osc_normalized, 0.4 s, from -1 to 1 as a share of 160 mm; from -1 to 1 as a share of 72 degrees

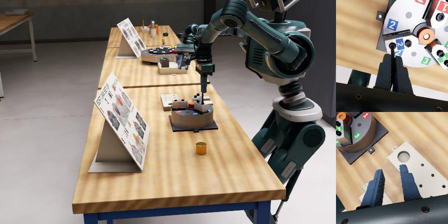R 402 -302 199, 31 55 -77, 86 -50 -1, 26. L 359 42 174, 0 0 -100, 8 -100 0, 6. Base. Camera 672 1836 692, -8 -94 -32, -100 9 -2

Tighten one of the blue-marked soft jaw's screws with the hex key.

[0.000, 0.000, 0.000, 0.000, 0.000, 0.000, 0.53, 0.010, 0.017, 0.000, -0.001, 0.004, -0.640, 1.00, 0.000, 0.000, 0.000]
